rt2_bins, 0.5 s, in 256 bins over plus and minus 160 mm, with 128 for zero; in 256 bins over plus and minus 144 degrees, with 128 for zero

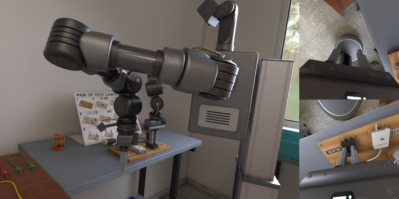R 345 -172 51, 0 0 -100, 51 86 1, 13. L 336 213 83, 0 0 -100, 35 -94 0, 50. Base. Camera 62 834 403, 30 -95 -12, -95 -31 9

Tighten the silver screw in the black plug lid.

0 128 128 128 128 128 155 225 128 128 128 128 128 128 139 128 128 128
